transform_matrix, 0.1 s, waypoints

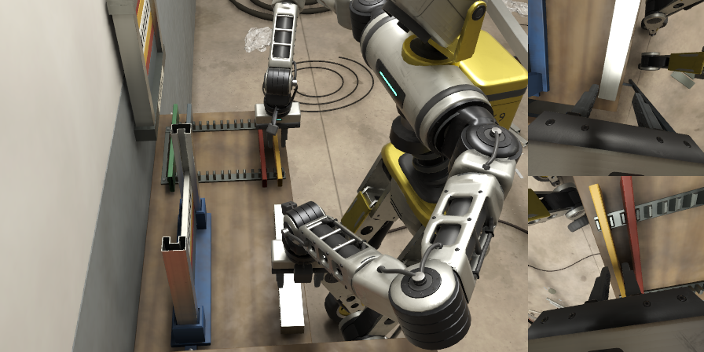R 231 -303 796, -2 -9 -100, 98 -20 0, 23. L 320 161 857, -3 -12 -99, -97 23 0, 61. Base. Camera 548 744 1790, -18 -67 -72, -97 26 0
right matrix: 0.201 0.979 -0.021 0.231 0.976 -0.202 -0.085 -0.303 -0.088 -0.003 -0.996 0.796; gripper: 0.023
left matrix: -0.231 -0.973 -0.027 0.320 -0.965 0.233 -0.118 0.161 0.121 -0.001 -0.993 0.857; gripper: 0.061
base: 0.000 0.000 0.000

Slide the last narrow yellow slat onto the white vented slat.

right matrix: 0.202 0.979 -0.018 0.225 0.975 -0.203 -0.087 -0.331 -0.089 0.001 -0.996 0.762
left matrix: -0.234 -0.972 -0.032 0.320 -0.965 0.236 -0.116 0.161 0.120 0.004 -0.993 0.857
